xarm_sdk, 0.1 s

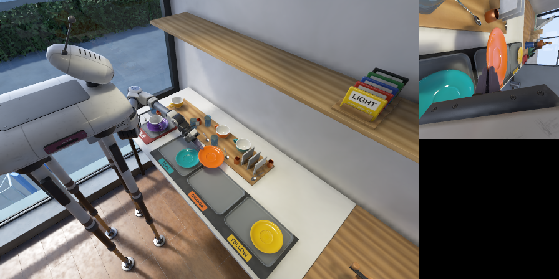R 562 -218 127, 15 -80 -59, 11 -58 81, 3. Base. Camera 17 -912 1123, 46 52 -72, 75 -66 1
arm.set_servo_cartesian([562.1, -217.7, 127.3, 126.0, 0.2, 10.8])
arm.set_gripper_position(23)
base.move(0.0, 0.0, 0.0)

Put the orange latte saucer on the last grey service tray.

arm.set_servo_cartesian([547.8, -268.7, 119.2, 125.5, 0.2, 4.3])
arm.set_gripper_position(0)
base.move(-0.1, 0.0, 0.0)
